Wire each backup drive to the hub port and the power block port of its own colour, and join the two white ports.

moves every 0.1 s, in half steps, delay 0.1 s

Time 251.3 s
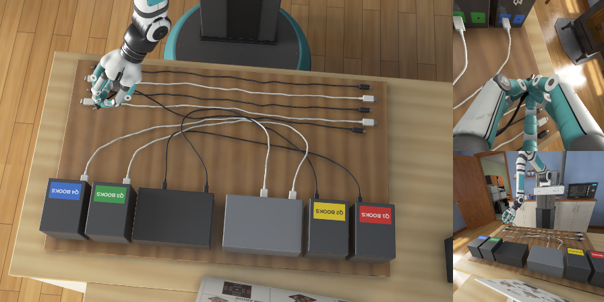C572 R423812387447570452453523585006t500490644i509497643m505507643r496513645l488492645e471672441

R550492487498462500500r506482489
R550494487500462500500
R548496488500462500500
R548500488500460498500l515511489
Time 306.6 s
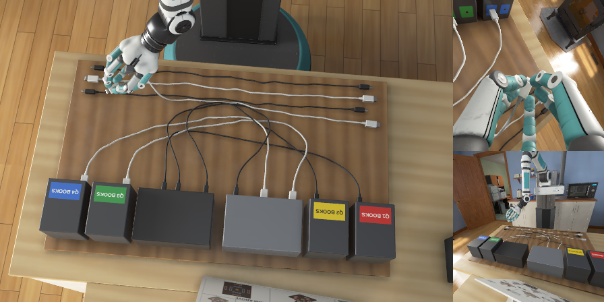C572 R431808397436566461469524592022t500482647i517494646m510514646r488519649l480492648e480668440

R571484489497462503500r499485495l507512495
R573490488497462503500r499485494l508512495
R573492488498462500500r499484494l508513494
R573494488498462500500r499483493l509513494
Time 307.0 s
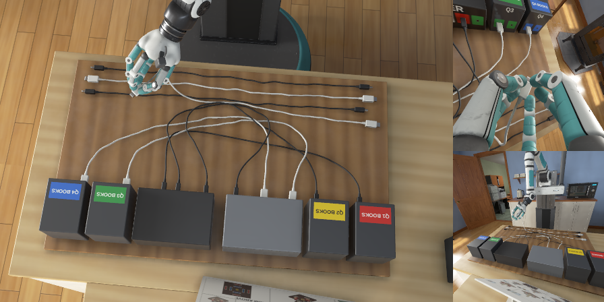C572 R447804393448564444444524579022t500482647i517494646m510514646r489519648l480492648e485664442

R573498488496460501500r499483493l509514493
R571502487496460501500r499482493l510515493
R571504487496462501500r499482493
R573504486496462501500r499481493l510516493
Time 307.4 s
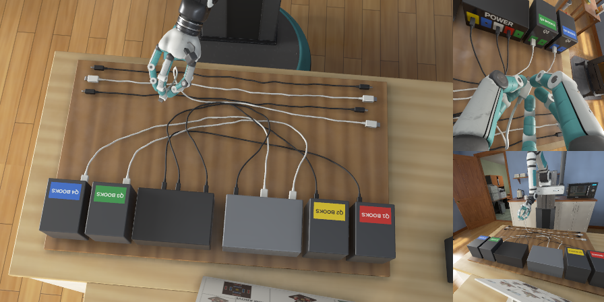C572 R464803390465563430424525560021t500482647i517494646m510514646r490518648l481491648e488663442

R574506484498462498500r499480492
R575508480498464498500l511517492
R580512475496468501500r499479492l511518492
R587518467498478500500r499479491
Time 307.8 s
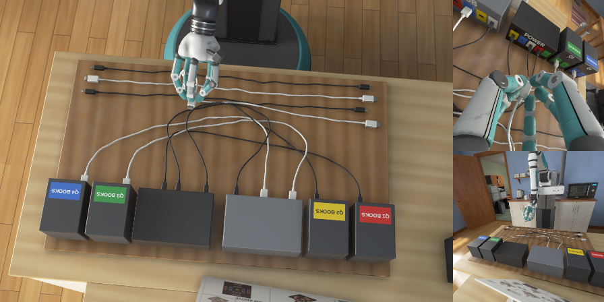C572 R480803386486561422411526537021t500482647i517494646m510514646r490518648l481491648e491664439

R593524458r498478491l512519491
R589532448
R579540440r498477490l512520490
R561552432l512521490
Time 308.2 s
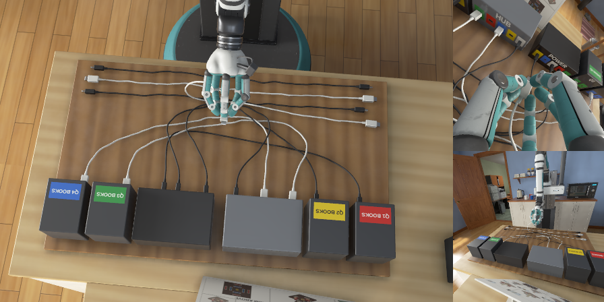C572 R500808377493560421407526528021t500482647i517494646m510514646r490518648l482491648e505670433

R546560427r498476489
R533564423r498475489l513522489
R526564423
R518558431r498474488l513523488
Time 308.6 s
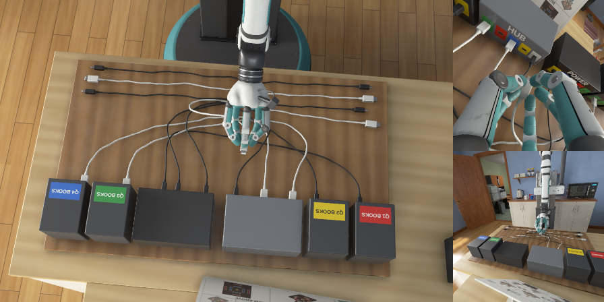C572 R511820361493560421407526528021t500482647i517494646m510514646r490518648l482491648e514682425

R514550440
R506542450r497473488l514524488
R500536461r497473487l514524487
R496526472r497472487l514525487
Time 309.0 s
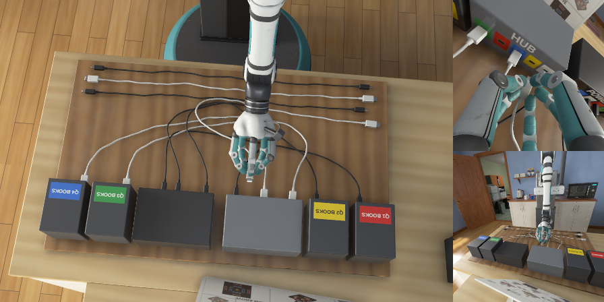C572 R514832347493560421407526528021t500482647i517494646m510514646r490518648l482491648e517695420

R496516482
R498508492r497471486l515526486
hold
Rr497470485l515526485
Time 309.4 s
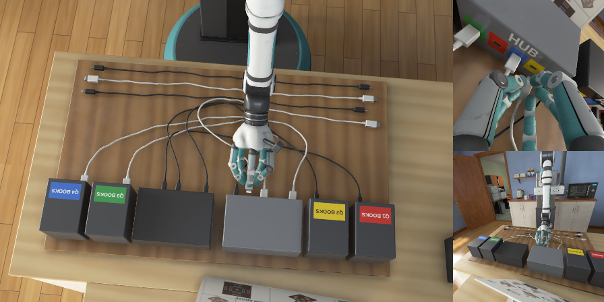C572 R514836343493560421407526528021t500482647i517494646m510514646r490517647l482491648e516700418

Rl515527485
R498500500500498500500r497469485l516527484
R500496492500496500500l516528484
R501492484500496500500r496468484
R500494482500496500500l516529483
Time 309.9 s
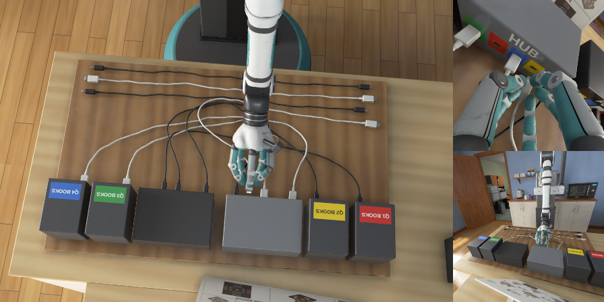C572 R514835342494560421407526526021t500482647i517494646m510514646r491517647l482491647e516700418

R499498486r496467483
R498500490
R498500492498500498500l517530482
R499500494r496466482
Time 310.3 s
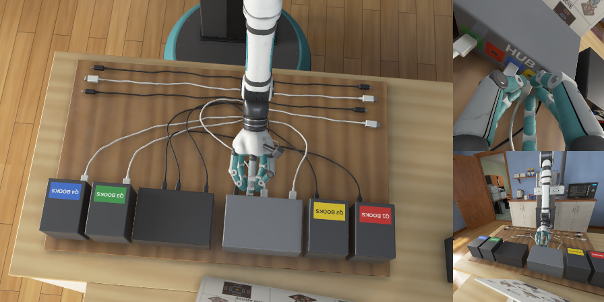C572 R514834338495561421407526525021t500482647i517494646m510514646r490517647l482492647e515700418

R498500498496500501500l517531482
R498498498492500502500r496465481l517531481
R500498498492500500500l518532481
R500498498492500500500r496464481
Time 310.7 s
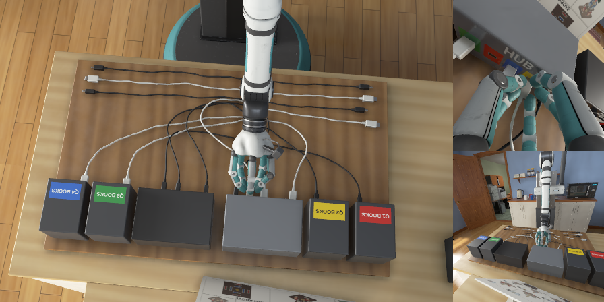C572 R514834338495558419407526524021t500482647i517494646m510514646r490517647l482492647e515701418

R499498496492500500500l518532480
Rr496463480l518533480
Rl518533479
Rr496463479l519533479
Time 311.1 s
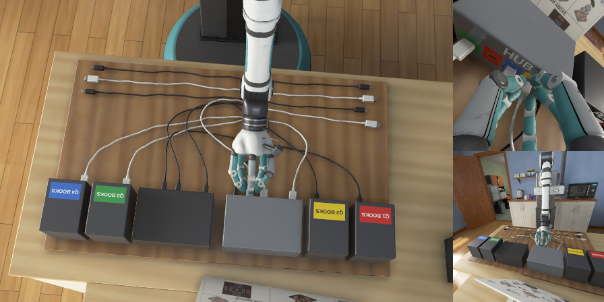C572 R514834337495555417407527523021t500482647i517494646m510514646r490517647l482492647e515702418

Rr495462479l519534478
Rt500501500i499501500m499499500r496474489l512523489
Rm499499499r499489496l506510496
Rt500507497i491503496m494492496r505487494l511508494
Rt500513493i483506490m489485490r511480488l520510488
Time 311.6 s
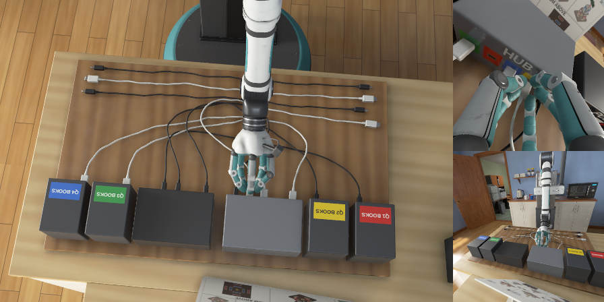C572 R514834337495555417407527523020t500483647i516495646m510514647r490518648l482491647e515702418

R499500496498500500500t500517490i478507484m486481485r514474482l527512482
Rt500512492i482506487
Rm494489491r509476484l521514485
R499498494t500509494i484504489m497492494l520514485
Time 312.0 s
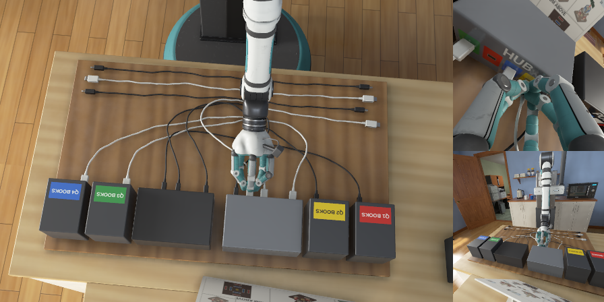C572 R514834337495555416407527523003t500491643i509498642m499503638r497516645l488490645e515703418

R498500492t500508496i486503491m499494497r505479488l518513488
R499502494t500501500i495500497m505501503r501488495l508506495
R499502494t500492504i507497504m511510509r493498502l495502502
Rt500494503i505497503m510509508r495496501l497503501
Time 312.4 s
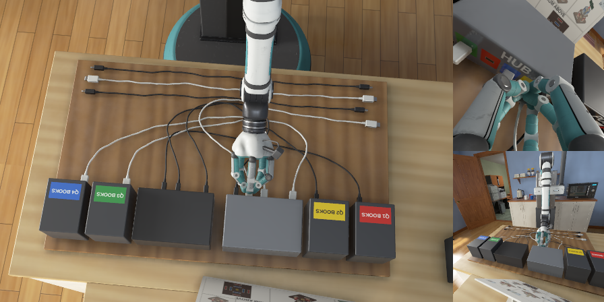C572 R514834336495554416407527523002t500491643i509499643m497502638r498514645l489494645e515703418

R498502500t500497501i501499501m507507506r497494498l501503499
Rt500502499i495501498m501502502r501492497l504502498
Rt500508496i487504493m495494496r506486492l512504493
Rt500512493i481506488m491488490r510483487l517505488
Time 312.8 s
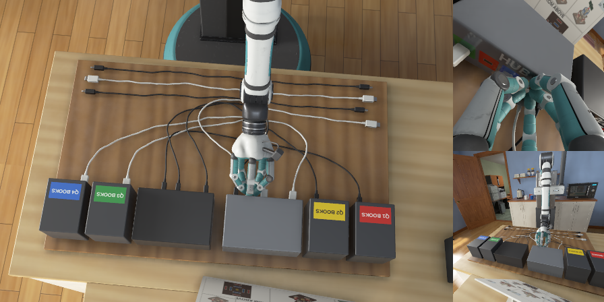C572 R514834335495554416407527523008t500487645i513497645m505507643r494512645l488497645e515703417

Rm492490491r510485488l515505490
Rt500495503i503500502m504506504r498501501l495498503
R498498500t500494503i505500502m504508505r497502502l494498504
R498496498498500500500t500489503i510498502m508512505r494507502l489497503
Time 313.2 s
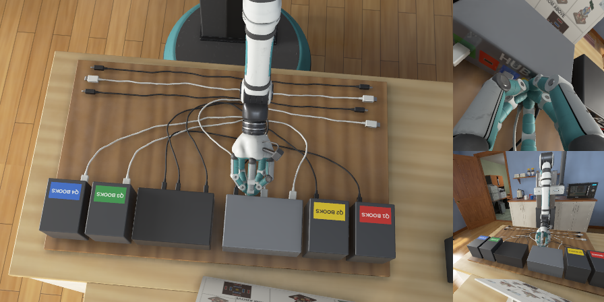C572 R514834335495554416407527523003t500489644i511496645m504505642r494509645l491498643e515703417

R498496498t500485501i515496501m510516503r490512501l484496502
R497496497498500500500t500485500i517495501m510515501r489514501l484495500
R497494497496500501500t500490500i518494503r490514502l485495501
R497494495i518494504m505505500r491513502l493497500
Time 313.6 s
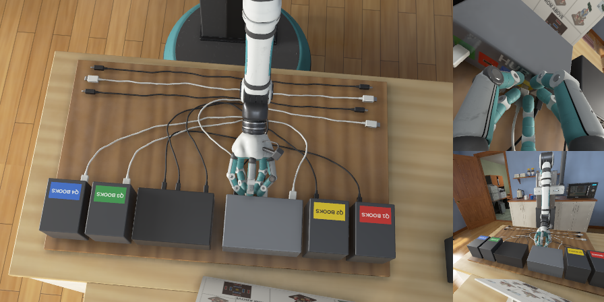C572 R514833335495554416406527523032t500474646i517495643m513520646r488516644l477493646e515703418

R499494494t500497500i519494505r492511502
R498494492498500500500t500498501i520493506r493509502
R498494490i521493507
R498494490498500500500t500499500i516494506l500499500
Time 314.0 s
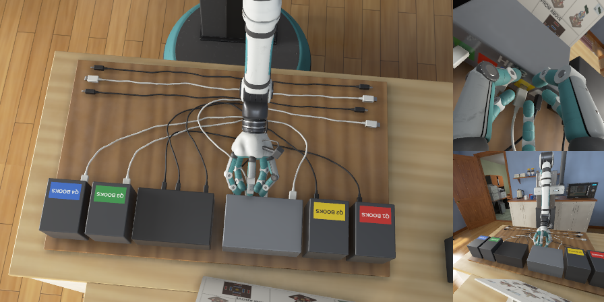C572 R514832335495552415406527522047t500469646i522493642m517525646r481526646l470491646e515702418

R497492488t500504498i503499503m496494498r504496498l507502498
R496492489496500501500t500509497i496501500m493489495r508490496l513503495
R497492495t500511496i492502498m491486493r511486493l516505493
R498496511496502501500m494491495r508490495l511503495
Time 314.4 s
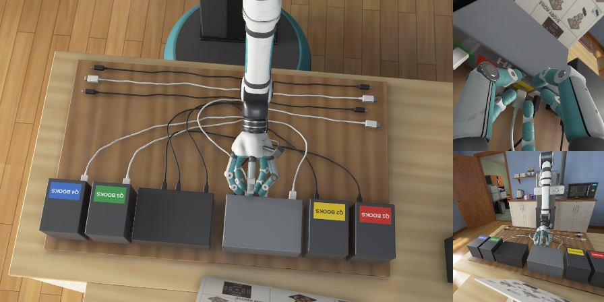C572 R513831334495551414406527521038t500473645i520494642m514520644r483523645l476492644e515702418

R502504528t500502500i499501501m498498500r502497500l503501500
R502514538t500490504i513496506m509513506r493510506l486495506
R501522535l485495506
R501530524i511496504
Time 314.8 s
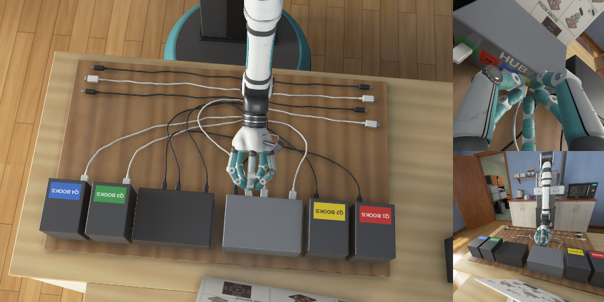C572 R514831338494550413406527522021t500479643i516495641m509513641r489515642l485495641e515702418

R501530514t500497501m503504502
R502522508r498502501
R501514504
Rr498502501
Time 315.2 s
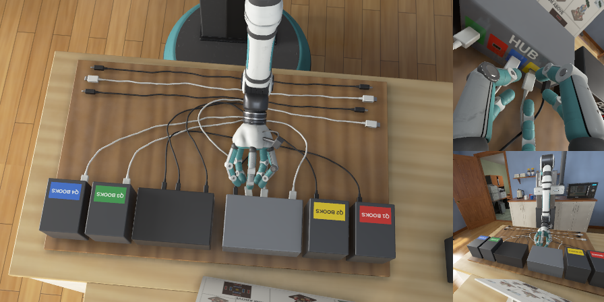C572 R514837342494549413406527522045t500469647i529490647m518525647r483524646l471490646e516707417

hold
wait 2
Rt500502500i499501500m499498500r500499500l500500501
R498502500t500505500i495502500m497495500r503495500l504501501
Rt500505500m497495500l504502500
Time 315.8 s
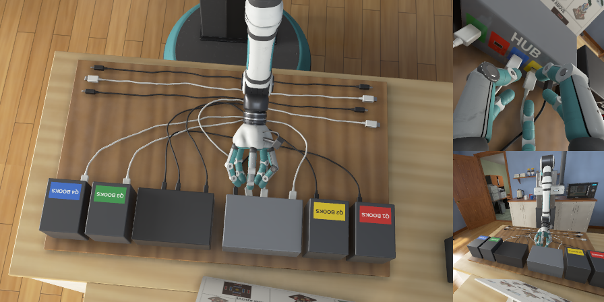C572 R514838342494550413406527522046t500469647i529490647m518525647r482525647l471490646e516707417

Rt500505500i495501500m496495500r504495500l506502500
Rt500502499i498501499m498498498r502497498l503501498
Rt500507497i490503495m493491495r507491495l511503495
Rt500502500i498501500m499499500r501499500l502501500
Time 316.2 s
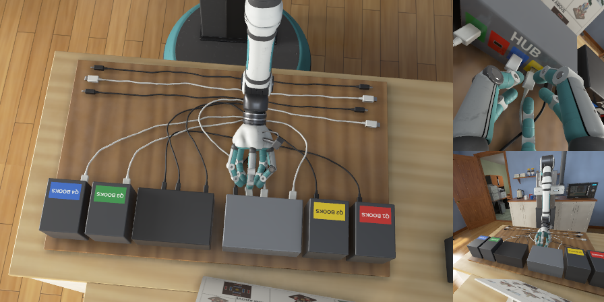C572 R514838342494550413406527522033t500475647i524492647m514519647r485520647l476492647e516708417

R500502498t500504499i494502498m496495498r504495498l506502498
R497504497t500509496i488504494m492489494r508489494l512504494
R497506495t500499501i501499501m501501501r499501501l499500501
R496506493t500496502i506498503m504506503r496506503l494498503
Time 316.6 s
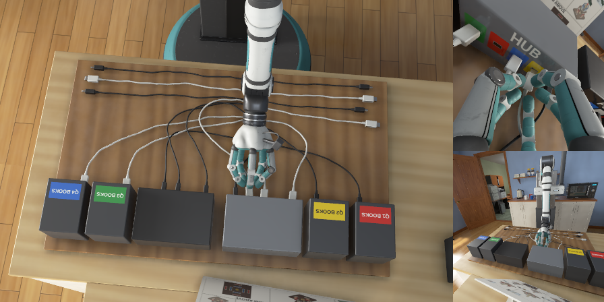C572 R514838341494550413406527522018t500481644i516495643m509513643r490513644l484495643e516708417

R496506493r493509505l491498505
R497506495t500497501r495507503
Rr496504502l499500501
R498502498m503504502
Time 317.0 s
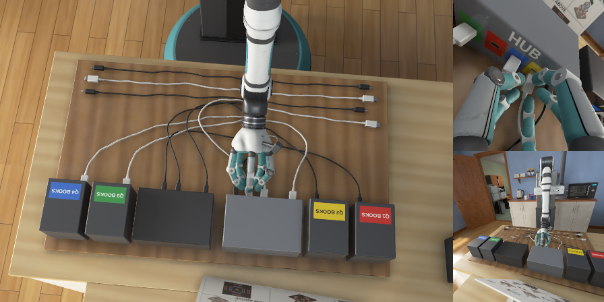C572 R513839340494550413406527522028t500478646i521493646m511516645r486519647l478493647e515709416

hold
R498502498m504505503
Rt500500501m503504503r501498500l502500500
Rt500504501i496501501m500500502r504495499l505501500
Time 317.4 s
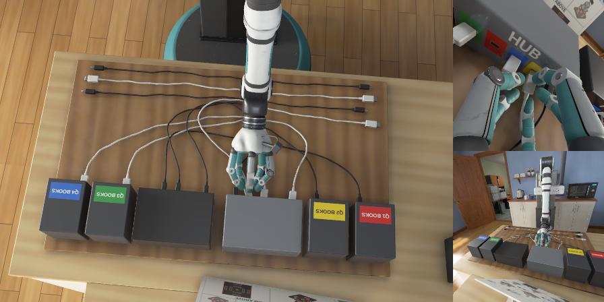C572 R513839340494550413406527522029t500478646i522493646m511515645r484521648l478493647e516709416

Rt500505501i493502501m499499502r507492499l505502500
Rt500506500i495502500m498498501r505494499l505502500
Rt500506499i494502499m498498501l501501499
Rt500503499i497501499l502501499
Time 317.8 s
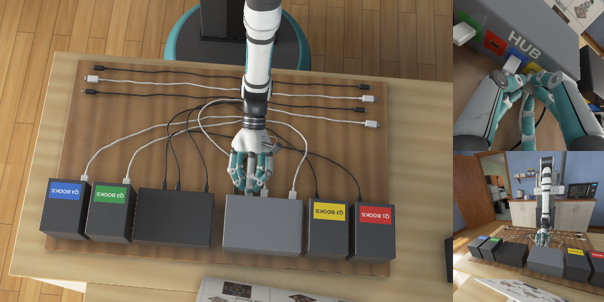C572 R513839340494550413406527522020t500482647i517494647m510513646r489516648l482494647e515710416

Rt500505498i493502497m497495497r505492496l508503496
Rt500510494i485505491m492488491r510485490l517506491
Rt500516490i479507486m487482485r515479484l524508485
Rt500516490i482506487m486483485r514479484l524509484
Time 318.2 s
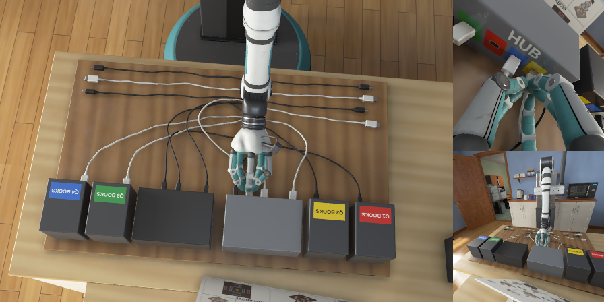C572 R513839340494550413406527522014t500486646i510497644m509511646r491514647l484494646e515710416

Rt500510494i487504492m489487490r511483488l519508488
Rt500505498i494502497m493492495r507489493l513506493
Rm494493495
Rt500506497i494502496m494492494r507489493l513505493
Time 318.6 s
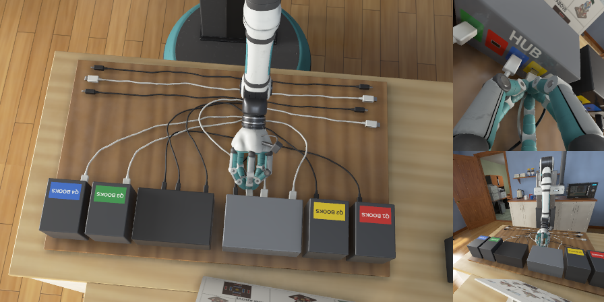C572 R513839340494550413406527522009t500489644i507498642m507510644r493512645l486495645e515709416

R499500494t500507496i492502495m493490493r507487492l515506492
R499498494t500508495i490503494m492489492r508486491l516506491
R501494494t500505497i495501497m494493495r505490494l511504494
R501492494t500502499i499500500m497497498r502494497l507503496
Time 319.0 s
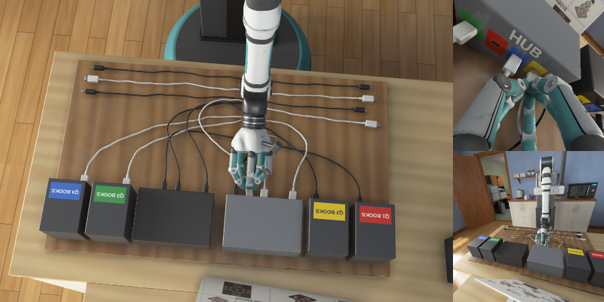C572 R513839340494550414406527522009t500489645i507498643m508510644r493512646l487495646e515709416

R502492491
R502494489
R502494489
R502494489
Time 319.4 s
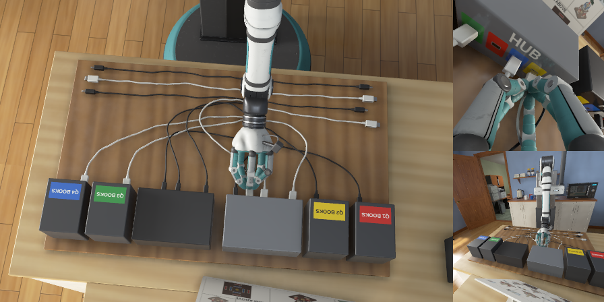C572 R514838340494550414406527522010t500489645i508498644m507511645r492512646l486495646e516708417

hold
hold
R500494490
R502492489
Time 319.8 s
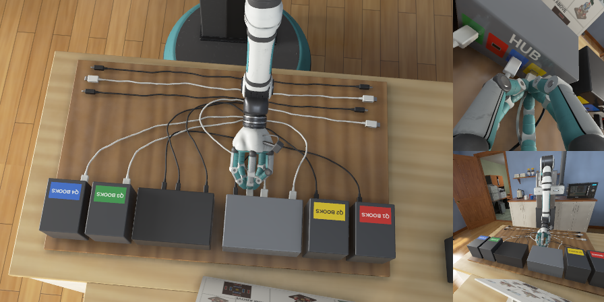C572 R514838340494551414406526522010t500489645i508498644m507511645r492512646l486495646e516708417

R502492489
R502492489
R502492489
R501492487r504493496
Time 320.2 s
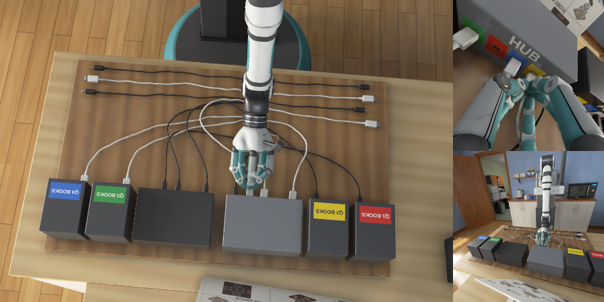C572 R514837340494551414406526522010t500489645i508498644m507511645r492513646l486495646e516707417

Ri497500498m497494497r505492496l509503496
Rt500504498i495501497m496493496r506491495l510504495
Rt500503498i496500498m496494496r505492495l509503495
R499496488t500504498i495501498m496493496r506491495l510504495
Rt500505497i494501497m495493495r506490494l511504494
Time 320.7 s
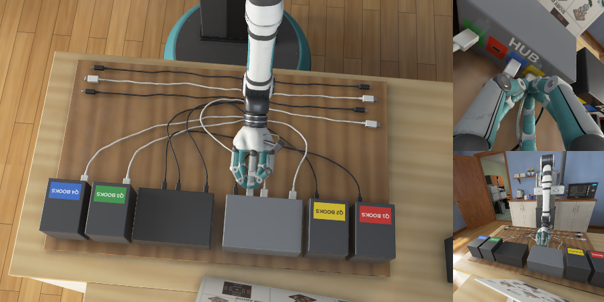C572 R514837340494551414406526522010t500489645i508498643m507510645r492512646l486495646e516706417

R499496486t500506497i493502496m494492494r507489493l512505493
R501496484t500507496i492502495m493491493r508488492l513505492
R500496482m493490493r508487492l514506492
R499496484t500508496i491502494m493489493r509486491l516506491
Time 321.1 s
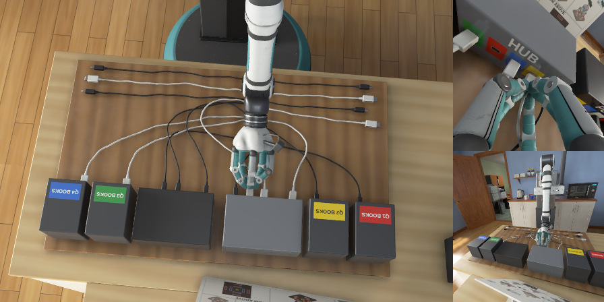C572 R514836340494551414406527522009t500489645i507498643m507510645r492512646l486495646e516706417

R499496484t500509495i490503493m492488492r510485490l517507490
R499496484t500510494i489503492m491487491r510484489l518507489
R499496484i488503492m491486490r511483488l519508488
Rt500511493i487504491m490485489r512483487l520508487
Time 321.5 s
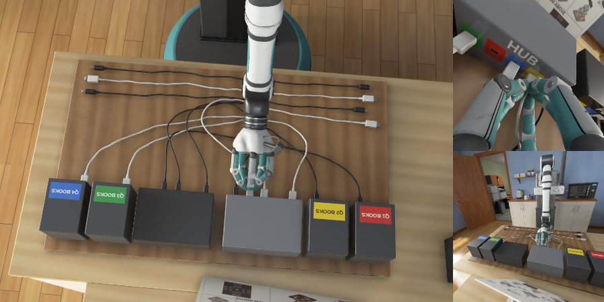C572 R514837339494551414406526522008t500490645i507498643m506510644r492512646l487494646e516707417

Rt500512493i486504490m490485488r513482486l521508486
Ri487504491
Rt500511493m490486489r512483487l520508487
R500496490t500503497i496501496m495493494r507490492l511505492
R500498492t500488501i512495502m505506500r497504498l495500498
R499500496t500478502i524492504m512516502r489514500l483496500
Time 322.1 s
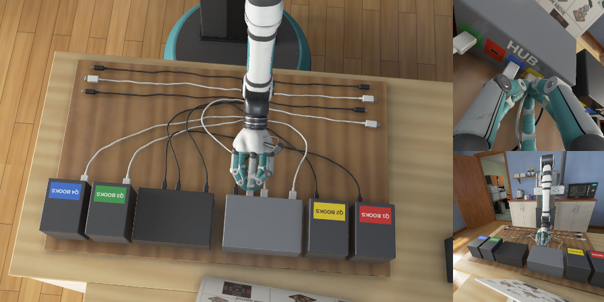C572 R514836339494551414406527522009t500489644i507498642m507510644r492512646l486494646e516707417

R500500500t500479503i523492505m512516503r488516502l481495502
R499502506t500487501i516495503r488516502l481494502
R501504512r492511501l488496501
R501502514t500499500r494507501l492498500
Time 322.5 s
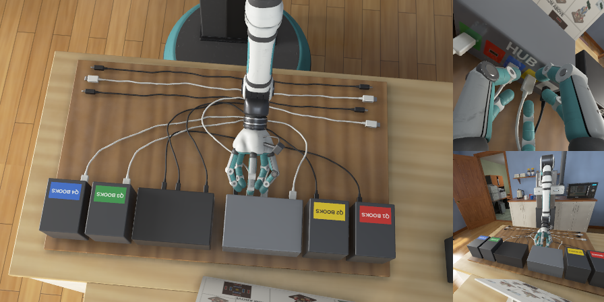C572 R514836339494550413406527522049t500467647i530490647m518525647r480527646l468490646e516707417

R502498518r497504501l496499500
R501492522l499500500
R500488527r501500500l501500500
R500484529r501499500l503501501
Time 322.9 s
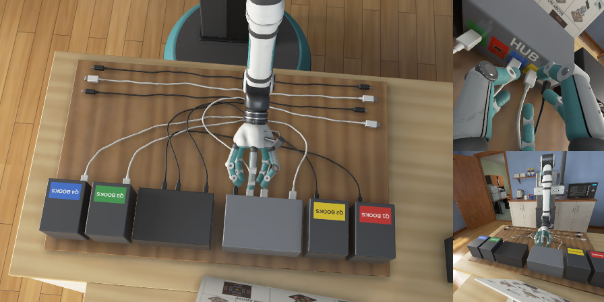C572 R515835342494550413406527522054t500467647i531490647m519526647r477532647l463488646e516706417

R502478528r502497500l505501500
R502470530r503496500
R503466532500498500500r503496500
R509456535500494500500
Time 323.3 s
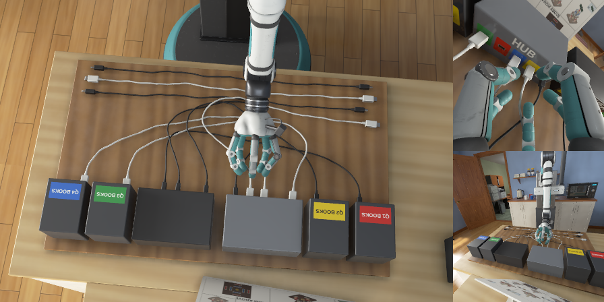C572 R515830349494550413406527522051t500467647i531490647m519526647r479529647l467489647e517700418

R516450537502488500500
R524452534504478499500
R531462530504468499500
R537474529506464501500
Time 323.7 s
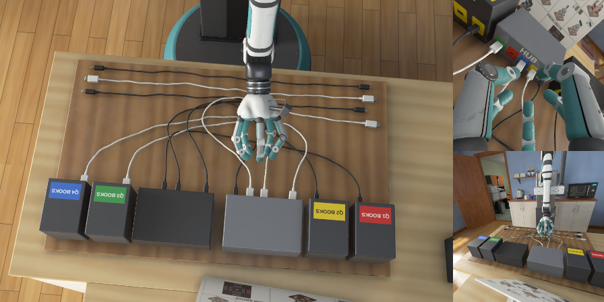C572 R520820356505551414404526511050t500467647i531490647m519526647r480527647l468489647e516689422

R543482530506464501500
R545488529504462501500
R545494529504462501500
R545496529506462501500
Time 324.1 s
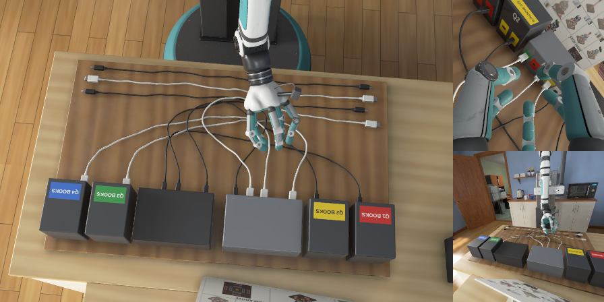C572 R530816362527555421404525485050t500467647i531490647m519526647r481527647l468489647e513682425

R546496531506464501500
R546498531504464501500
R546500531505462503500
R545500529505462503500
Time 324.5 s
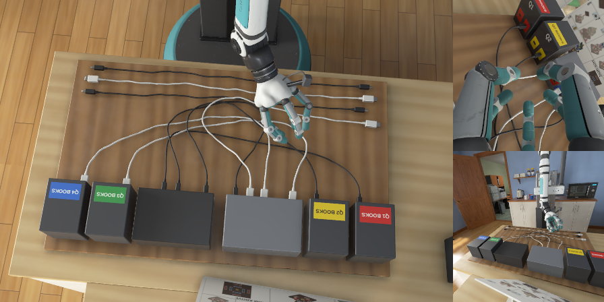C572 R541815369546558433411525462050t500467647i531490647m519526647r481527647l468489647e511679426

R545500529505464503500
R547500529505464503500
R547500529503464503500
R547504529503464503500
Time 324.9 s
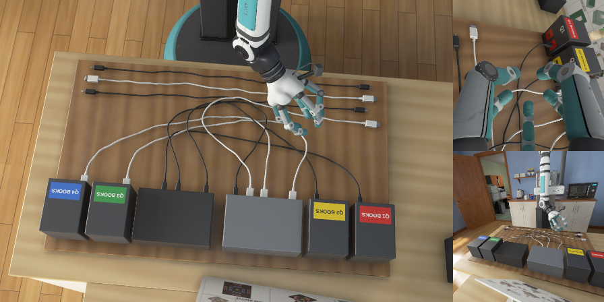C572 R551815375560562449424524440050t500467647i531490647m519526647r481527647l468489647e512678427

R547506531505462503500
R549508528505462505500
R549510526503464505500
R548512524501464504500
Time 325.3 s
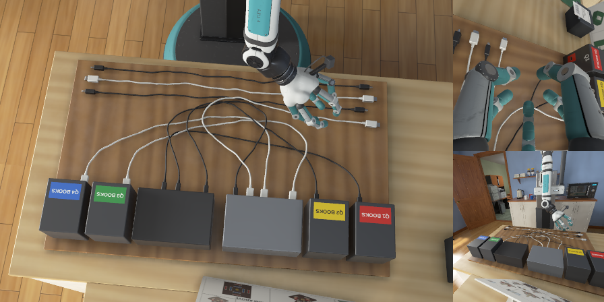C572 R562817382569565468442524422050t500467647i531490647m519526647r481527647l468489647e515678428

R548518523501464504500
R547526519501464506500
R544536513501466506500
R538544506501476504500
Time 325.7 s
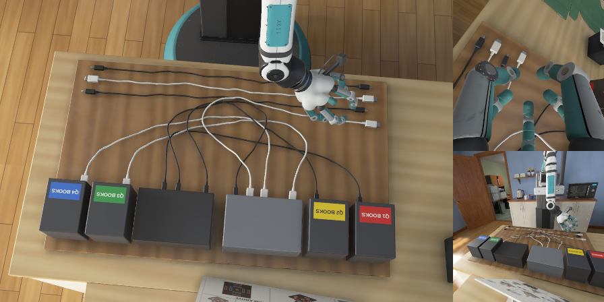C572 R572821387572568488464522410050t500467647i531490647m519526647r481527647l468489647e521682426

R531548504502486502500
R523542503500494500500
R516530501
R508516500500500500500
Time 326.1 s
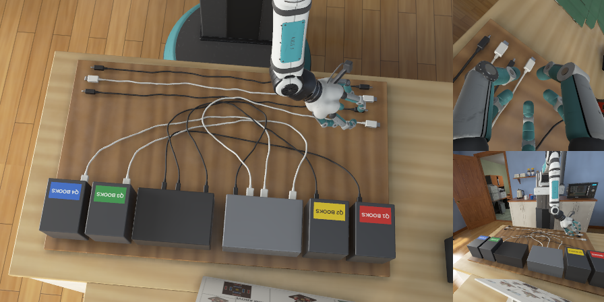C572 R579830387572569495472523407050t500467647i531490647m519526647r481527647l468489647e526691423

hold
R498502502
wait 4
R496500501
hold
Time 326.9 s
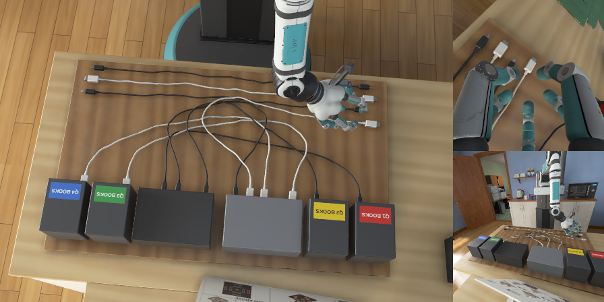C572 R580832387572569495472523407050t500467647i531490647m519526647r481527647l468489647e527693422

hold
hold
R515504501500502500500
R533508499500504500500
